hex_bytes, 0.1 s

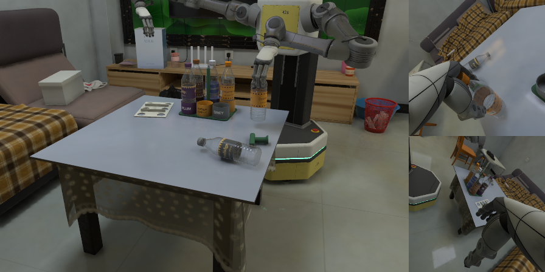R -333 215 2007, 2 100 2, 43 1 -90, 99, tips 9 -7 133, 25 109 135, 6 109 135, -12 109 131. L 226 334 1300, 0 100 0, 46 0 89, 59, tips 14 -20 134, 24 -98 138, 6 -91 135, -11 -93 131. Base. Camera 1022, 0 40 92, 100 0 0

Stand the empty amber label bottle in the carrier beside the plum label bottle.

8008008008008008000A48008008008008008008008008008008008008E97E57528067FA8A493C800800800800800800800800800800800800800800800
